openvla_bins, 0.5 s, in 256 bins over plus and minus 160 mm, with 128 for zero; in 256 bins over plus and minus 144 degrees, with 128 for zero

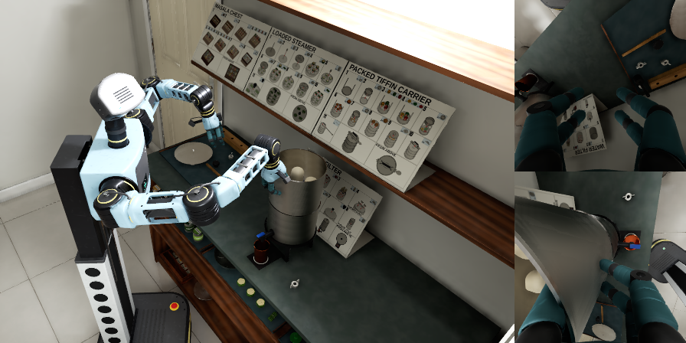R 72 61 1474, 18 65 73, -78 55 -30, 0, tips 19 -7 130, 19 6 130, -19 7 131, -19 -6 130. L -166 -134 1744, 25 75 62, -8 -62 78, 43, tips 19 29 131, 19 -30 131, -19 -29 130, -19 29 131. Base. Camera 1317, 5 -78 -62

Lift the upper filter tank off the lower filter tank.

123 97 101 128 128 127 0 128 128 128 128 128 128 128 127 127 128 128 128 128 128 128 128 128 128 99 128 128 128 128 128 128 128 128 128 128 128 128 128 128 128
